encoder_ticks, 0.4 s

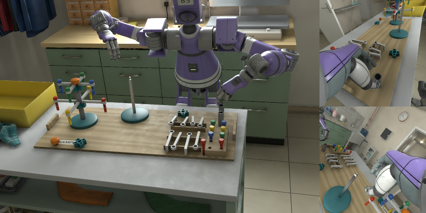R joints 107 117 -49 127 134 -54 -22, 354 -321 304, 31 21 -93, 76 53 37, 39, tips 16 21 124, 21 74 125, 4 75 125, -12 77 122. L joints 65 70 -26 118 108 -72 -1, 404 195 122, -32 -30 -90, -69 73 0, 38, tips 15 -20 125, 24 -73 126, 6 -74 125, -10 -41 66. Torso joints 381. Base. Camera 1936 301 934, -85 -23 -48, -22 97 -9
3264,3382,1496,3494,3572,1439,1795,39,16,21,124,21,74,125,4,75,125,-12,77,122,2788,2846,1755,3390,3282,1224,2032,38,15,-20,125,24,-73,126,6,-74,125,-10,-41,66,381,0,0,2048

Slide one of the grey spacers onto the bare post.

3264,3382,1496,3494,3572,1439,1795,45,15,17,124,21,77,125,4,77,125,-12,77,122,2782,2808,1737,3369,3284,1210,1997,39,15,-19,125,24,-73,126,6,-74,125,-10,-40,66,381,0,0,2048
